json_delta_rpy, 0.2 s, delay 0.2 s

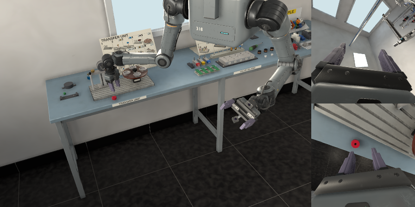R 184 -669 913, -14 -5 -99, -98 -10 15, 46. L 423 290 1199, 96 -6 28, 18 90 -40, 94. Base. Camera 1270 688 1871, -61 -57 -55, -64 77 -9

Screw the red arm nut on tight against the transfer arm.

{"right": {"position": {"x": 4.5, "y": -3.7, "z": -10.8}, "rotation": {"roll": 0.9, "pitch": -2.0, "yaw": -1.6}}}
